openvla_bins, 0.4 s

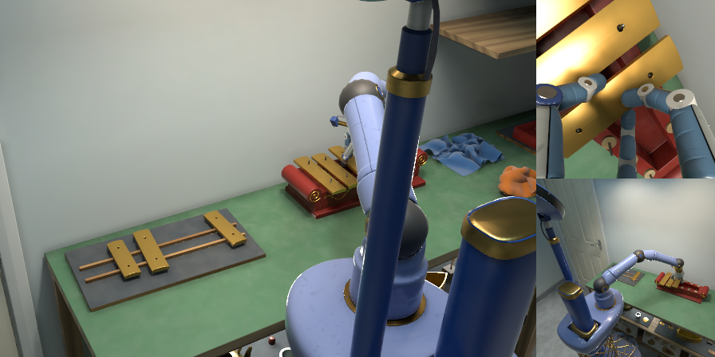R 238 -63 1901, -27 63 73, 57 -51 65, 27, tips 0 -32 146, 4 2 136, -23 17 146. Base. Camera 1042, 4 -85 -52

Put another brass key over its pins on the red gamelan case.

128 133 131 121 121 139 22 128 128 128 128 128 128 128 128 128 128 128 128
